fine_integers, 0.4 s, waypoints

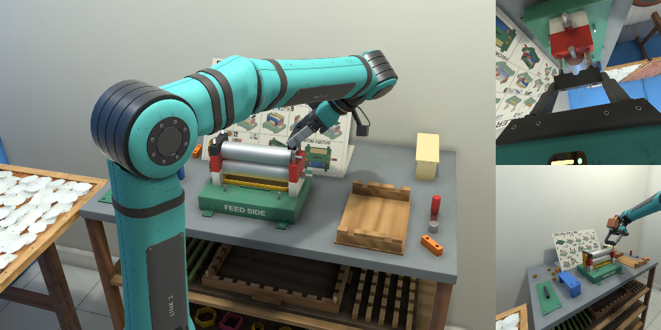R 511 -289 198, 25 68 -69, -94 34 -1, 79. Base. Camera -545 -185 737, 86 1 -50, -2 -100 -5
51126,-28943,19817,-13965,19682,5799,7888,0,0,0

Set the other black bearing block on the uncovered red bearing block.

51204,-29324,19788,-13869,19766,5756,6785,57,37,-1
